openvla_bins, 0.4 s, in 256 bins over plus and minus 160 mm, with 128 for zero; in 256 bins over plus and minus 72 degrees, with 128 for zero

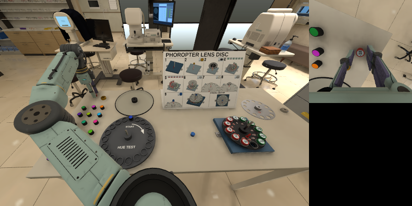R -387 -63 657, 0 72 69, -37 -64 67, 35. Base. Camera 434, 0 -72 -69

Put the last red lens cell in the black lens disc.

128 130 129 128 128 128 74 128 128 128
